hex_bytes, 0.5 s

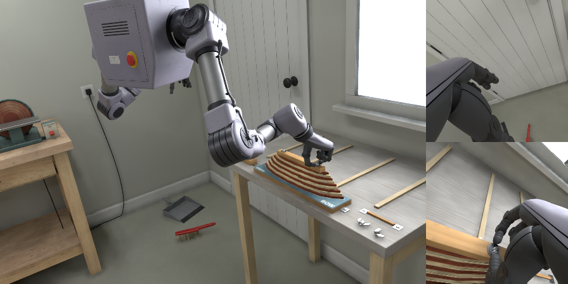R 288 555 1096, 0 100 -1, 96 1 27, 8, tips 15 29 109, 22 60 110, 5 45 65, -12 42 57, -28 39 52. L -208 368 1720, 0 100 1, -65 1 -76, 96, tips 15 12 123, 26 -105 124, 5 -106 125, -16 -106 122, -39 -100 104. Base. Camera 661, -5 36 93, 99 13 0

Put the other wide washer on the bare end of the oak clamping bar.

800800800800800800E657F17B381780084A81D800800800800800800800800800800800800800800800000800800800800800800800800800800800800800800800800800800
